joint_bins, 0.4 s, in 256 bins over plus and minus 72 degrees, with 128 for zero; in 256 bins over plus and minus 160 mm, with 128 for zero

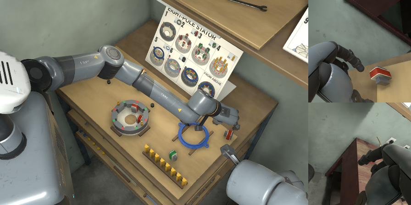R joints 62 84 -34 104 -100 82 -145, 555 -244 494, 0 0 -100, 100 0 0, 71, tips 17 -13 122, 29 105 124, 6 44 75, -13 40 67. L joints 53 39 -79 69 27 -33 39, 716 158 91, 20 24 -95, -86 51 -5, 35, tips 17 -11 124, 27 -82 125, 6 -44 75, -13 -40 66. Torso joints 862. Base. Camera 240 -393 1200, 17 55 -82, 95 -31 -1

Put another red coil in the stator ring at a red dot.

128 128 128 128 128 128 128 188 128 128 128 128 128 128 128 128 128 128 128 128 127 124 129 122 125 129 130 94 128 128 128 128 128 128 128 128 128 128 128 128 128 128 128 128
